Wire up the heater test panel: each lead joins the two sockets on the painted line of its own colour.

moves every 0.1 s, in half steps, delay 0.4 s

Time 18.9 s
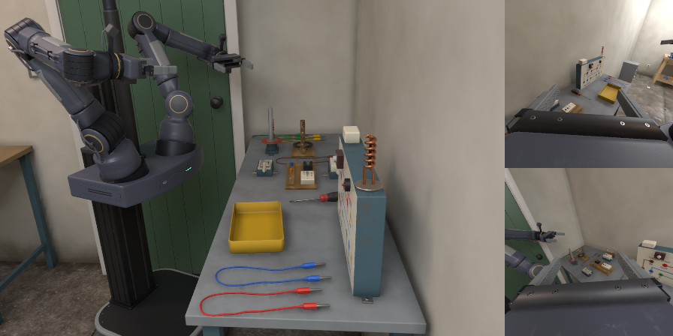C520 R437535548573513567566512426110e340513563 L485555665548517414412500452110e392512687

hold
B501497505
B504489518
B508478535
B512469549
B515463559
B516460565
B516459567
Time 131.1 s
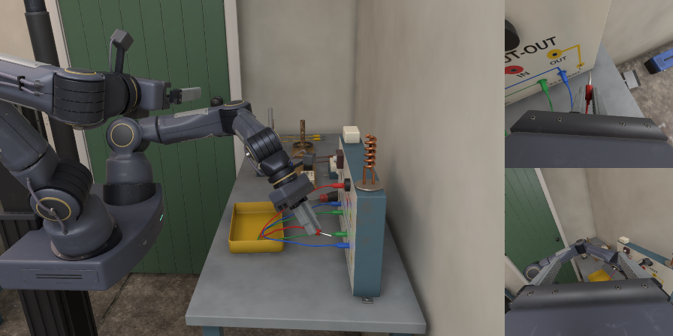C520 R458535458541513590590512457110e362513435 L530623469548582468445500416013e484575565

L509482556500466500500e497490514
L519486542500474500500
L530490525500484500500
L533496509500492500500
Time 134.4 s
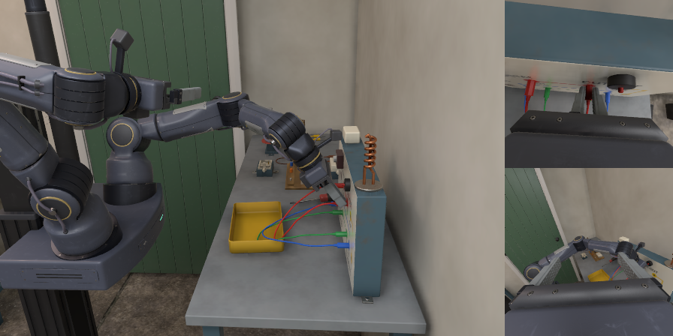C520 R458535458541513590590512457110e362512435 L550617489557582493489500401013e483571564

hold
hold
hold
L484480503
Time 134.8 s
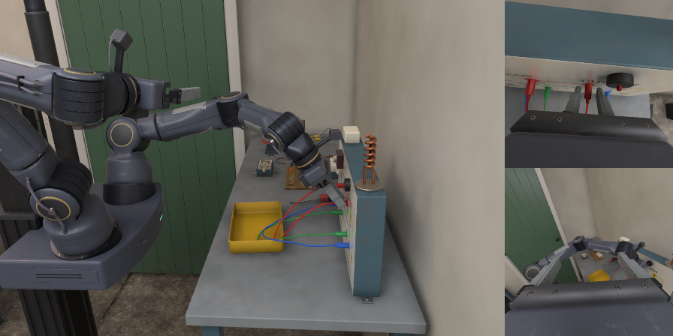C520 R458535458541513590590512457110e362512435 L549617488557582493488500401028e483571564

L471460509
L463450534e492476542
L462454563e490478568
L469470591
L481490606
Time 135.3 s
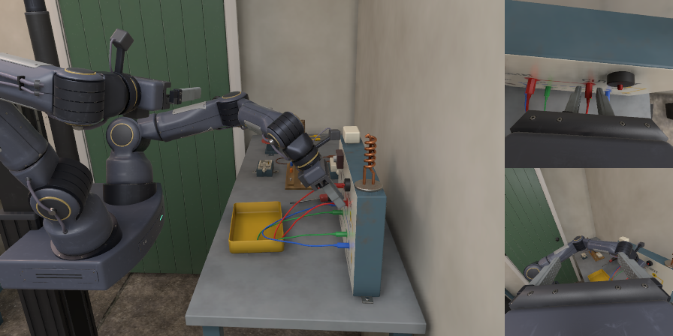C520 R458535458541513590590512457110e362512435 L547614489557582493488500401028e482568566

L488500610
L488500610e465496596
L485502613499492502500e464502589
L485506613499482504503
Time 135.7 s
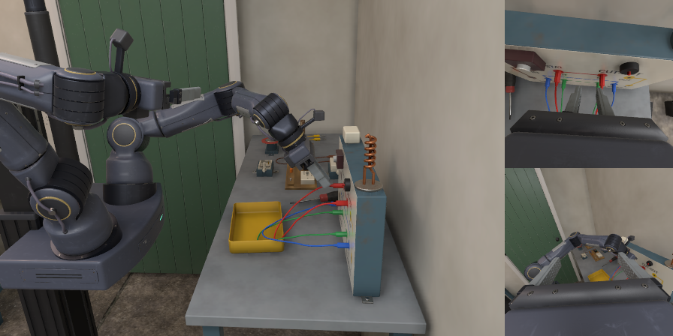C520 R458535458541513590590512457110e363512435 L540607504558581493488500401028e479564584

L485508613498474506500
L486510616498468506505e458494562
L486512611496464505500e461500554
L486514611496464505500e457496551
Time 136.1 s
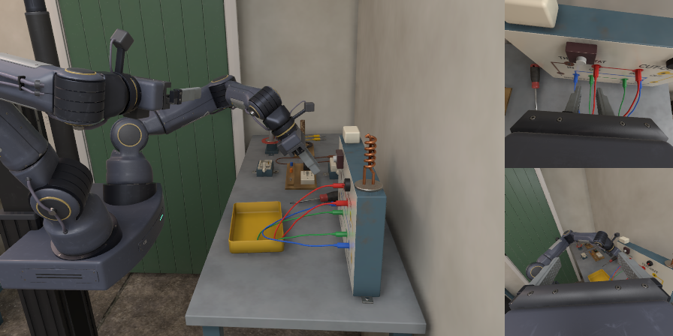C520 R458535458541513590590512457110e363512435 L538607527557582495492499400028e470563603

L486512611498464506500e457494547
L484512615497464508503e458498543
L484510611496466505500e457500540
L483512612496464505500e455498540
